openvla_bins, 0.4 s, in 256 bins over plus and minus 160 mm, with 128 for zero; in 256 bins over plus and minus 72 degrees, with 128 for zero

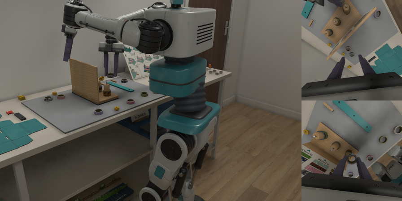R -216 -143 1440, -5 98 21, 97 10 -23, 41. L -430 -221 1361, -27 91 33, 15 38 -91, 56. Base. Camera 1359, 2 -93 -38

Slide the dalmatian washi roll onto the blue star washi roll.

113 137 115 128 128 128 75 66 141 128 127 148 148 111 128 128 128
